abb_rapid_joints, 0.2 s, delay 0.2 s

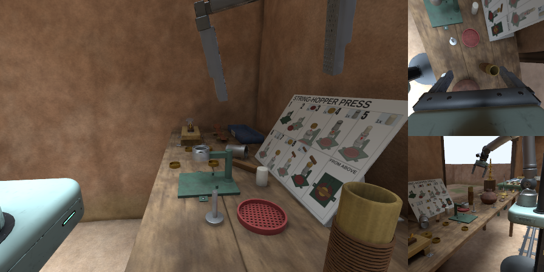R joints 3 1 -9 113 21 55 76, 480 -21 1064, 26 24 -93, 96 -16 22, 110. Torso joints 457. Base. Camera 382 -228 1052, 9 96 -25, 100 -9 -1
MoveAbsJ [2.6,1.3,-8.7,113.0,20.9,55.2,75.7], vmax, fine, tool0;
g_MoveTo 110.0;
Set_torso [457.4];
Set_base [0.0,0.0,0.0];

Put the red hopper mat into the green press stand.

MoveAbsJ [5.6,8.5,-7.7,123.8,54.2,43.0,63.3], vmax, fine, tool0;
g_MoveTo 75.9;
Set_base [0.0,0.1,0.0];
